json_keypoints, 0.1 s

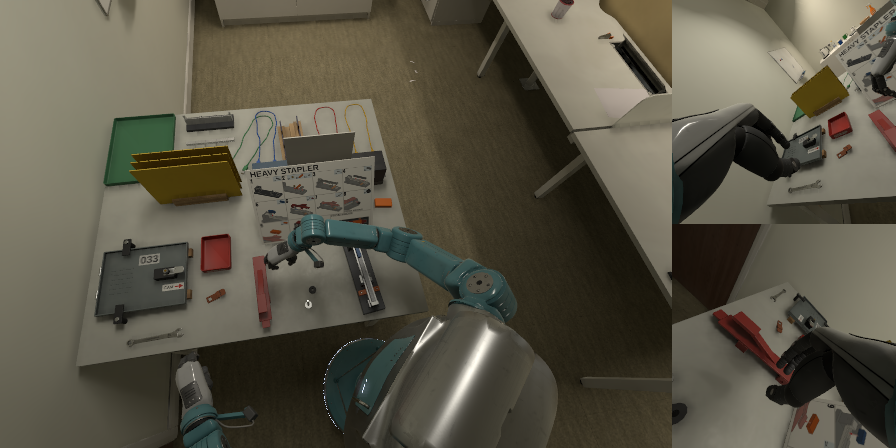R 537 -90 971, 0 0 -100, 67 74 0, 30, tips 15 24 125, 21 69 125, 4 69 125. L 485 243 1143, 40 -14 -91, -85 31 -42, 10, tips 15 -29 124, 15 -64 125, 6 -43 74. Base. Camera 251 92 1966, 21 -37 -91, -81 -59 5
{"right": {"points": [536.6, -89.5, 1091.2, 520.0, -108.0, 971.2, 553.1, -71.0, 971.2], "thumb": [15.3, 24.3, 124.5], "index": [20.8, 68.8, 125.5], "middle": [4.1, 68.9, 125.2]}, "left": {"points": [437.4, 260.0, 1251.5, 472.1, 247.4, 1136.4, 497.5, 238.0, 1148.9], "thumb": [15.4, -29.0, 124.3], "index": [15.0, -64.5, 125.3], "middle": [6.3, -43.4, 73.7]}, "base": [0.0, 0.0, 0.000]}

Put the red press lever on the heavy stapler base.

{"right": {"points": [552.2, -44.6, 1084.2, 536.2, -62.8, 964.1, 569.0, -26.3, 964.2], "thumb": [15.3, 24.1, 124.0], "index": [20.9, 68.4, 125.0]}, "left": {"points": [437.3, 260.5, 1251.6, 472.1, 247.8, 1136.5, 497.5, 238.4, 1149.1], "thumb": [15.2, -28.8, 124.3], "index": [14.8, -64.3, 125.3], "middle": [6.1, -43.5, 73.6]}}
